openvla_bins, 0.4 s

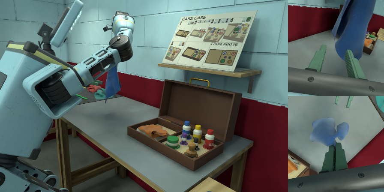R -167 -259 1268, -19 88 43, -18 -46 87, 2. L -302 -85 1390, 95 22 -22, -28 25 -93, 41. Base. Camera 477, 3 -97 -25

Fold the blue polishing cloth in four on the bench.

128 128 128 124 143 135 4 137 130 123 128 126 127 96 128 128 128
